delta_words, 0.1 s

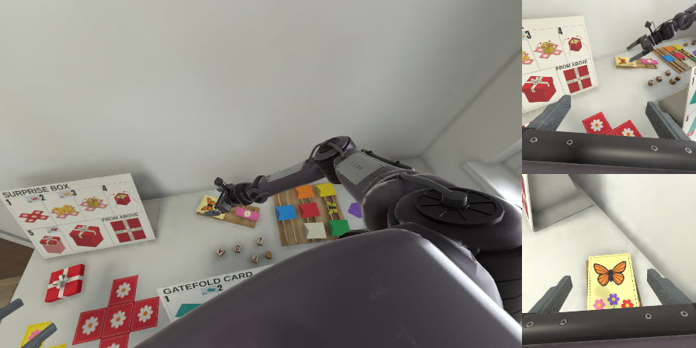R -199 770 417, -70 68 22, 31 0 95, 110. L -513 557 7, 35 50 79, 92 -4 -39, 110. Base. Camera 1604, 0 81 59, 100 0 0

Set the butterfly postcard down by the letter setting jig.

R down 6 L right 0 tipaway 0
